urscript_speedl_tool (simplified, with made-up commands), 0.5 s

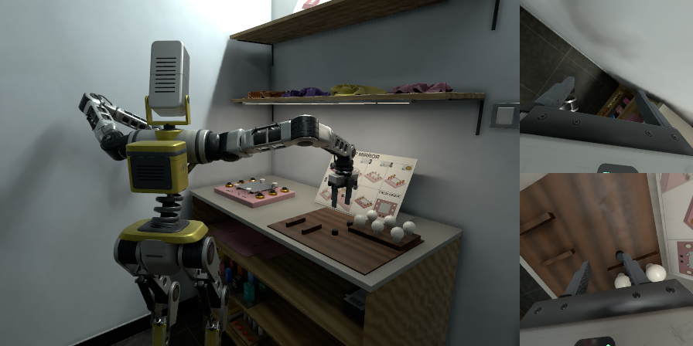R 319 391 1151, -3 100 5, 89 0 46, 58. L -566 325 1504, -30 94 16, 47 0 88, 110. Base. Camera 493, 0 22 97, 100 1 0

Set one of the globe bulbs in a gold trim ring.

right: speedl(in_tool([-0.154, 0.043, -0.010, -0.01, -0.10, 0.24]), a=5)
right: rq_move(121)
left: speedl(in_tool([0.000, 0.000, 0.000, 0.00, 0.00, 0.00]), a=5)
left: rq_move(0)
set_base([0.000, 0.000, 0.000])
